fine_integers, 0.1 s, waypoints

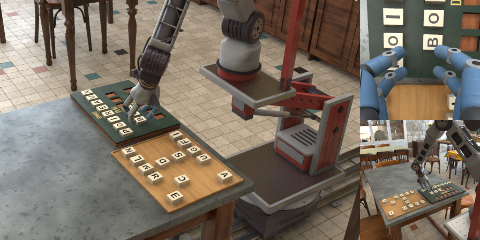R 780 80 73, 2 -37 -93, -100 -5 0, 42, tips 18 -29 146, 18 29 147, -18 29 146, -18 -29 146. Base. Camera 1491 1342 936, -49 -70 -52, -83 55 4
78028,8039,7322,20652,-19725,3914,4166,1842,-2881,14650,1842,2885,14681,-1842,2876,14646,-1842,-2915,14631,0,0,0

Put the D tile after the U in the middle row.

79375,14555,7356,20081,-20097,3876,4177,1842,-2891,14648,1842,2895,14675,-1842,2890,14642,-1842,-2905,14625,-45,2,1
